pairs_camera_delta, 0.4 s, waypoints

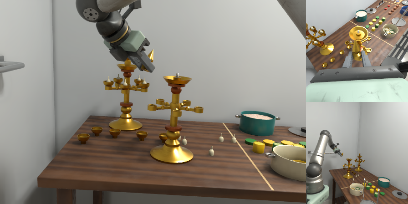R -20 -98 792, 50 53 68, 71 20 -68, 26. Base. Camera 376, 5 -97 -23

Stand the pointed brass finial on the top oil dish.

position x=+60 y=-16 z=+37 rotation rx=+11.8 ry=+2.4 rz=-11.7 grip=-26 | base forward=+0 left=+0 turn_left=+0.0
